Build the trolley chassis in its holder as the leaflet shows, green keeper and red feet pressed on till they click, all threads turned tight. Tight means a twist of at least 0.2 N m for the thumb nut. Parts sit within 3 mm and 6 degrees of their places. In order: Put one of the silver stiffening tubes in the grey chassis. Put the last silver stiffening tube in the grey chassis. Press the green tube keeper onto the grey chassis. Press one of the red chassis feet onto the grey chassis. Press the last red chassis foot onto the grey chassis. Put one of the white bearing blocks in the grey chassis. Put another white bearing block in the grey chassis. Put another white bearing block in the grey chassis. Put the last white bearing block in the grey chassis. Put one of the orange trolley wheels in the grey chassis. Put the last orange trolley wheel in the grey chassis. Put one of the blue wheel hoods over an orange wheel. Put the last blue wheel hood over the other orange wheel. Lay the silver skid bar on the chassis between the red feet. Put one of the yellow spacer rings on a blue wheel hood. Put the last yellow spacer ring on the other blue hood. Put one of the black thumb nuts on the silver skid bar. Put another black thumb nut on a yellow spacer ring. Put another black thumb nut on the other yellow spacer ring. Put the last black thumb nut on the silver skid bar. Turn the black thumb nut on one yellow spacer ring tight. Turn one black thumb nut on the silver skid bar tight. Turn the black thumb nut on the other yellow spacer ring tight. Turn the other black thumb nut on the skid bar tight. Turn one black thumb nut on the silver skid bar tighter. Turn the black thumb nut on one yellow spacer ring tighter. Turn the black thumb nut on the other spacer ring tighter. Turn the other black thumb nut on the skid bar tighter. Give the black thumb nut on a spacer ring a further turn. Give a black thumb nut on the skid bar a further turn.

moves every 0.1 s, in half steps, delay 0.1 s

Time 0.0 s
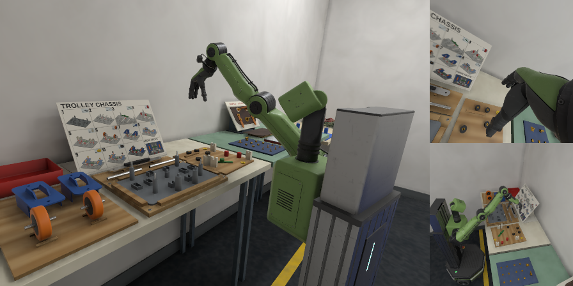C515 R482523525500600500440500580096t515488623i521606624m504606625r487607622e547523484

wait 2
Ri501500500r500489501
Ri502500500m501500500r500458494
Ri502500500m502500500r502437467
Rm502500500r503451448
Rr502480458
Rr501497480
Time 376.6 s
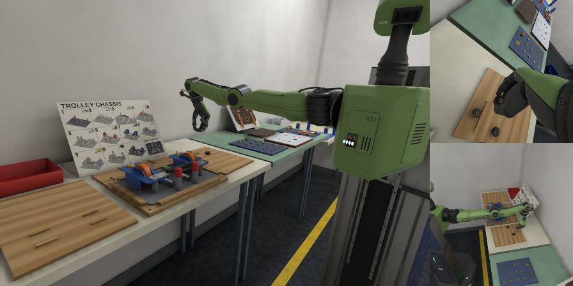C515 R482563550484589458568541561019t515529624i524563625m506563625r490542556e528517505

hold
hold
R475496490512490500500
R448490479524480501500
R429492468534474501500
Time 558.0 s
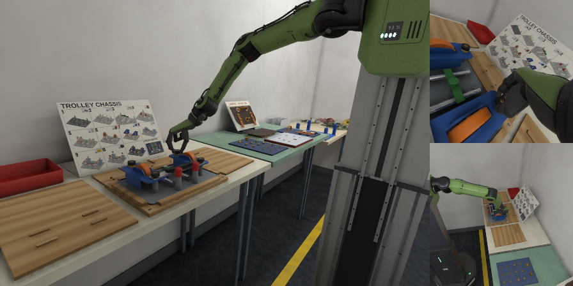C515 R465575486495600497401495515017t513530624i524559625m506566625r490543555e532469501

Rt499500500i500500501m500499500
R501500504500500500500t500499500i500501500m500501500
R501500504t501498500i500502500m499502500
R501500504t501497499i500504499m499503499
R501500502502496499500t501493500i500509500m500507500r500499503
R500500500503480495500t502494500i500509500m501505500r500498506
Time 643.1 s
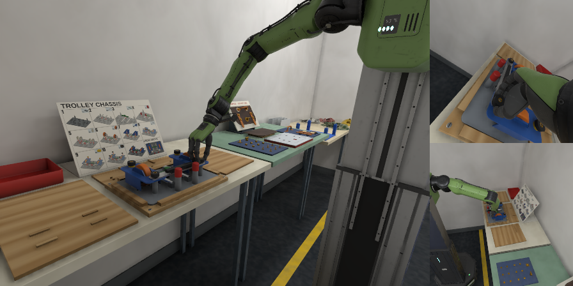C515 R491575465499600499433499426024t515526624i524566626m506566625r490540566e541468508

Rt500504500m500495500
Rt500499500m500495500
Rt500506498i499496499m500497498
Rt501518495i498490498m499492496r500500498
Rt502525491i498487496m499489494r500500497
Rt502522493m499490496r500500497
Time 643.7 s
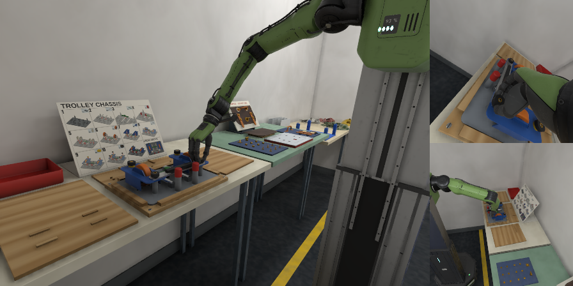C515 R491575465499600499433499426018t515530624i524564626m506562625r490540564e541468508

R500500500501504497500t502523493i498487496m500490496r500500497
R497500499502512495500m500489496r500500497
R499500498504520494500t503523492i498486496r500500497
R500500500505526496500t503525491r500501497
R500500500503530497500
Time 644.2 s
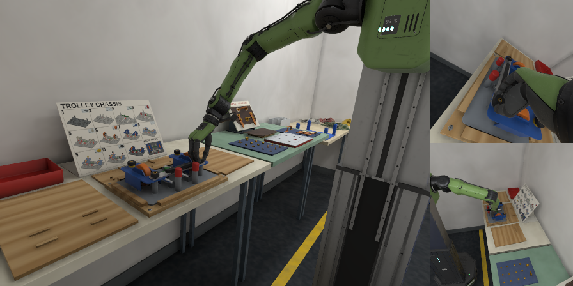C515 R491575465502600502424503436018t513530624i525563625m506562625r490541559e540467508

R500500500503532497500t506527489i497486495m499488494r500501497
R500500500504532499500t508530488i497485495m499486494r500501498
R500500500503530501500t509531487i497485494m499485493r500501498
R501500502501530502500r500501499
R501498502501532502500t512531487
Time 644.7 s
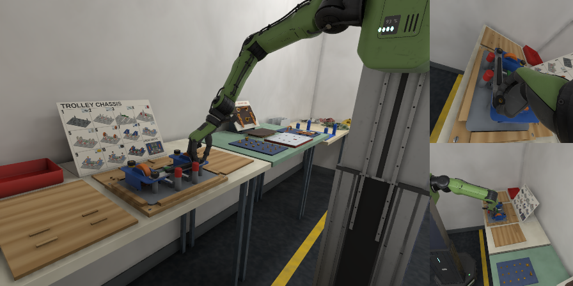C515 R491575465504600503410504458016t509530624i525561625m506562625r490542556e541469508

R501498502499532503500
R500498500497532503500t515531487
R503498501498530505500
R503498501499528504500t519531487i497488496
R503498501499524503500
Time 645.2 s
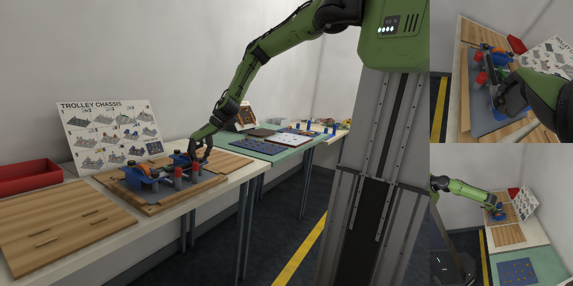C515 R491575465501600501401501484014t505532623i525560624m506563625r490543556e546474509

R502498499499518503500t521530487i496487495m500484492
R501498497499512503500i496485494m500486493
hold
Rt522530487i496484494
hold
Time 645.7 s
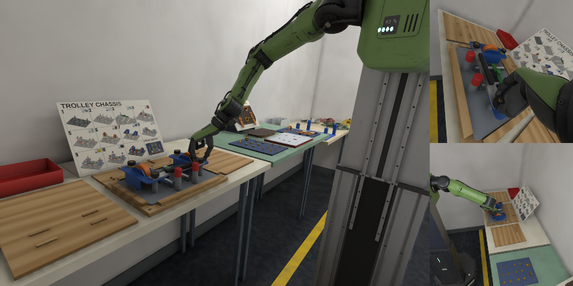C515 R491575465500600500400500496013t507532623i526561625m505560624r490543556e547476509

Rt523530486i495484493
Rt513516495i497492497m500494497
R501498497500500500500t499500500i500499500m500501500
Rt500499500i500501500m500502500
Rt501498500i500503500m500502500
R501498497500500500500t502497500i500504500m500503500
Rt504492500i500508500m500508500r500499502
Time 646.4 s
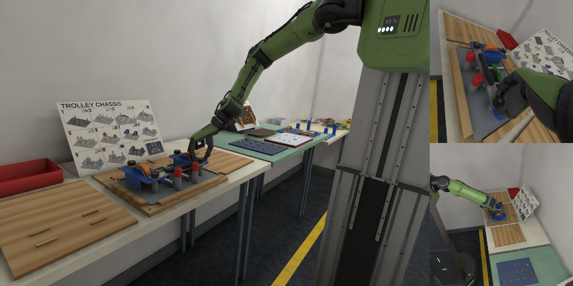C515 R491575465500600500400500496020t505529623i526564625m505563625r490543556e547476509

R501500497501488497500t508492501i499506500m501510500r500499505
R500500500502468495500t509494501m501506500r500499505
R498500501504450494500t505499501i499501500r500499506
R500502500502436493500m500499501r500499505
R500500500501432496500i499500500r500499504
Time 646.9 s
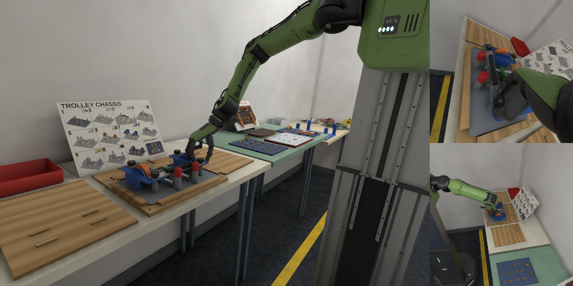C515 R490575465504600502411504455033t514522624i524570625m506571625r490541564e541469508

R503500501498436501500t501501500
R505500502495448504500
R505500502494462506500i500501501
R503498501496476506500
hold
